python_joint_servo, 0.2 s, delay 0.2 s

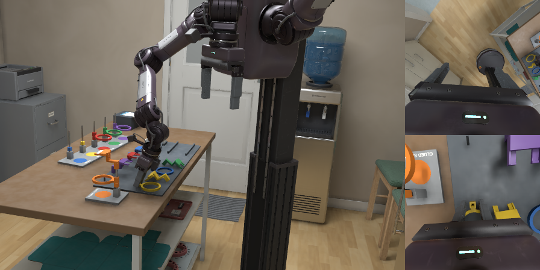R joints 44 37 -97 90 -48 -55 -5, 372 -190 25, 24 -24 -94, -70 -72 0, 30. L joints -17 127 17 112 -71 31 128, 424 376 458, 0 0 -100, 0 -100 0, 110. Torso joints 925. Base. Camera 1001 1205 661, -52 -81 -28, -85 53 5
right.servo_j([0.766, 0.644, -1.700, 1.570, -0.842, -0.961, -0.081])
right.gripper.move(0.030)
left.servo_j([-0.294, 2.225, 0.288, 1.946, -1.247, 0.545, 2.232])
left.gripper.move(0.110)
torso.move(0.925)
base.move(0.000, 0.000, 0.000)

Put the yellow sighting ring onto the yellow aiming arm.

right.servo_j([0.766, 0.645, -1.702, 1.570, -0.840, -0.961, -0.082])
right.gripper.move(0.000)
